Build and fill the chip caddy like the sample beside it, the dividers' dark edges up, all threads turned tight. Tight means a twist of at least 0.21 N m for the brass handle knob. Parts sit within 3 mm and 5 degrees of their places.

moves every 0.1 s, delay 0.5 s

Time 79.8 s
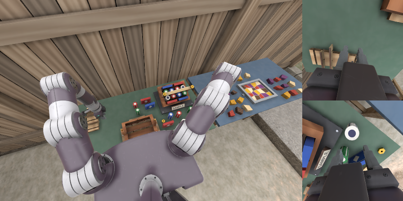C558 R598705361500600500588500452057e579586334 L404702336501600499531499405026e414580312

L460513505
L475514502
L489511500
L497505500
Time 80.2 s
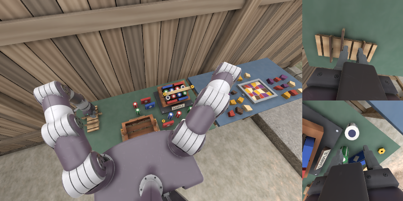C558 R599705361500600500588500452057e579586334 L382706341501600499531499405026e402590309

hold
L500500499
hold
hold
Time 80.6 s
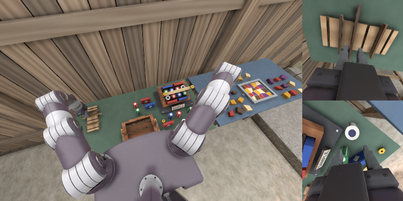C558 R599704361500600500588500452057e579586334 L366711343500600499531499405026e395602307

L499503499501500500500
L500507499
L500514499
L500518499
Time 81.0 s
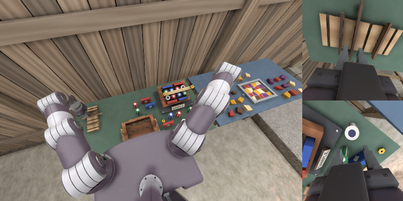C558 R599705361500600500588500452057e579586334 L365712343500600499531500405026e395604307

L500515499
L500508499
hold
hold
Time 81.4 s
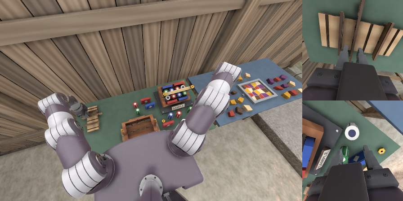C558 R599705361500600500588500452057e579586334 L365714343500600500531500405026e394605306

L500499499501500500474
L500500499
hold
hold
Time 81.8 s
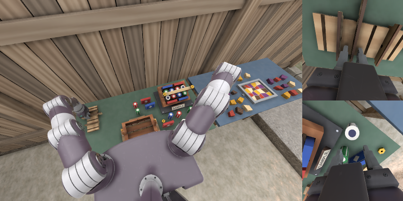C558 R599705361500600500588500452057e579586334 L365720343500600500531500405026e395611306

hold
hold
L500492499
L500483499
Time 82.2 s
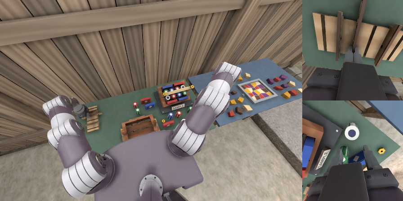C558 R599705361500600500588500452057e579586334 L365720343500600501531501405005e394611306

L501469499499499500500
L506462499499497499500
L521467500499493499500
L536479501499488499500
L547488501499484500500
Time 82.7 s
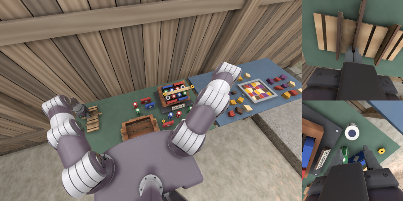C558 R599705361500600500588500452057e579586334 L365718343500600501531501405005e394610306

L552491502500481500500
L556491501500480499500
L557492499500480499500
L556494497500480499500
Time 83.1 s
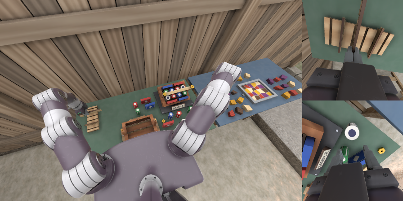C558 R599704361500600500588500452057e579586334 L371705344500600500538500407005e397597307

L555496495500479499500
L556497492500479499500
L556498489500479499500
L555498486500479499500
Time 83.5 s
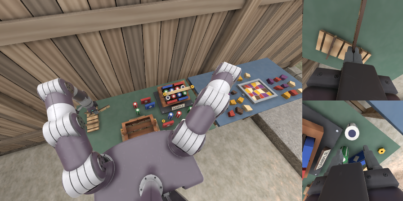C558 R599705361500600500588500452057e579586334 L392702344500600500561501421005e408586311

L554498483499478499500
L553498479499478500500
L552497477500479500500
L551498474500479499500
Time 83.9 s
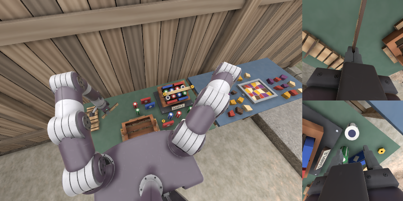C558 R599705361500600500588500452057e579586334 L415700343500600501581501442005e422580314

L549499472500479499500
L547499470500480499500
L546499468500480500500
L546499467500480500500
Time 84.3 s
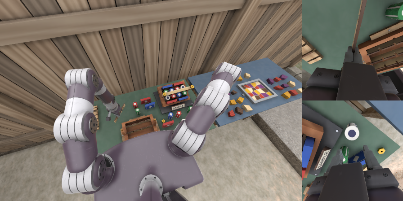C558 R598705361500600500588500452057e579586334 L438700336499600500595501469005e437576315

L544501468499480500500
L541507470500482499500
L534513475500485499500
L521517483500490499500
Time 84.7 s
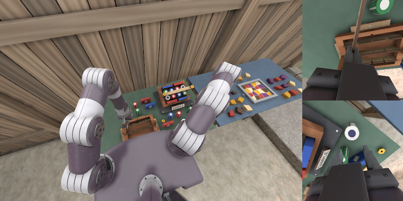C558 R598705361500600500588500452057e578586334 L458699324500600501600500498005e454573313

L510517493
L503511499
hold
hold
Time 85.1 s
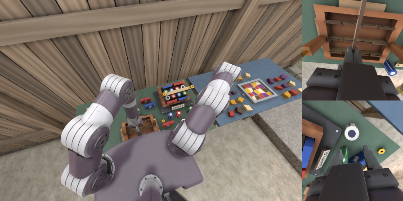C558 R598705361500600500588500452057e578585334 L475702311499600501597500525005e470574305

hold
hold
hold
L499501499
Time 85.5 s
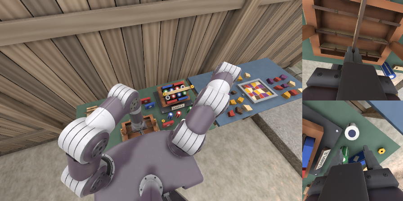C558 R598705361500600500588500452057e578586334 L480708309500600500595500531005e475581300

L499502499
L500504499501500499500
L500504499
L499504498
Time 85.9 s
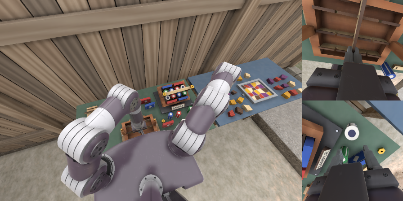C558 R598705361500600500588500452057e578586334 L480707309500600500595500531005e475581300

L499503498
L500503499
L499503499
L499502499
